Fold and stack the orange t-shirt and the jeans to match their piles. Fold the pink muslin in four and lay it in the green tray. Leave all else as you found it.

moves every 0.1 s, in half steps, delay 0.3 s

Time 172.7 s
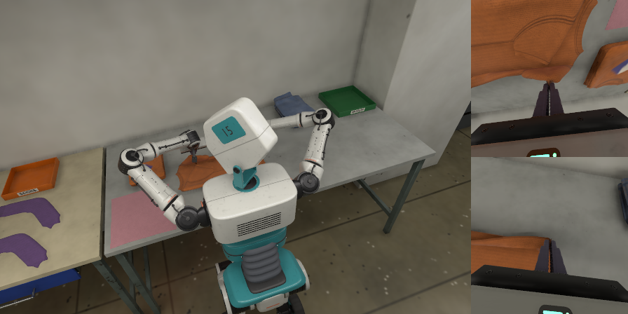C542 R505770577481580557595500531005e586692518 L426756545481578559405500469004e387683455

R505510484522500507500 L513538457514500504500
R507512483522500507500 L514538459515500506500
R505514484519500506500 L512536462512500504500
R504510488515500506500 L510530469510500503500
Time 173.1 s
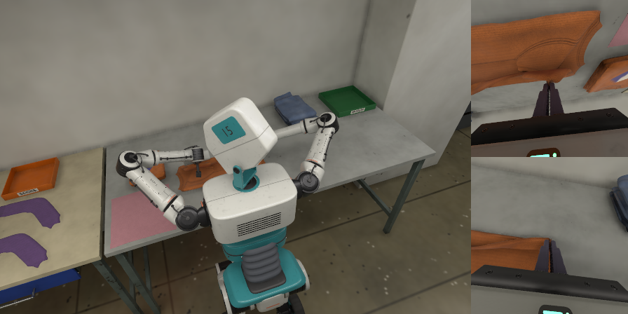C542 R506772574478569569595500531005e591698518 L429764536478571567405500469004e385686455

R503506490511500502500 L507522478507500502500e510510518
L505512490e510502511
R500502500503500501500
hold
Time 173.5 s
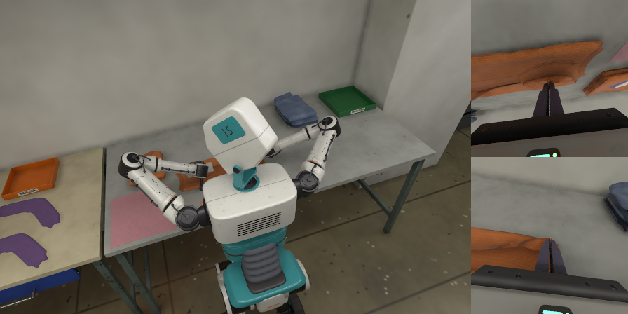C542 R507774571475560576595500531005e593704519 L432771529476565573405500469004e386689459

hold
hold
hold
hold
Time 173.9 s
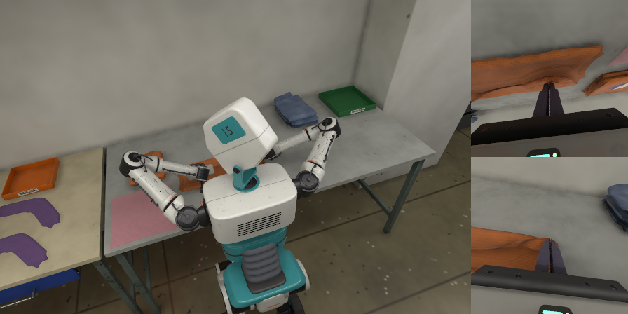C542 R507774571475559577595500531005e593704519 L432771529476565573405500469004e386689459

R501500497497500499509 L501500496500498500510
R503498497495500498518 L502500493498498501521
R504498494493500498500 L504500492
R502500495493500498520 L502498495498500501526
R502502495495500498500 L501498496497500499500
R502502495495500498500 L501498497497500499500
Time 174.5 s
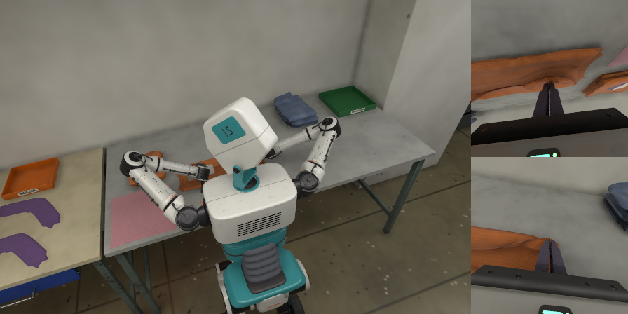C542 R508774570475561575595500531017e594703518 L432771528476565572405500468014e387689459

hold
R499500498
hold
L499500498
